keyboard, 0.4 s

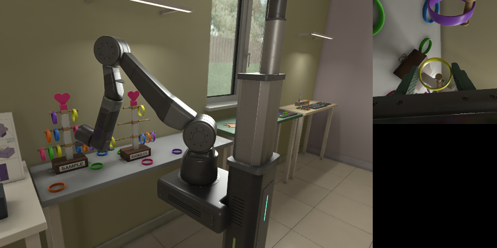R -379 409 1076, 10 47 88, -39 -79 47, 60. Base. Camera 522, 1 27 96, 100 -3 0

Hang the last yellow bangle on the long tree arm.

> d48 f3 w40 x5
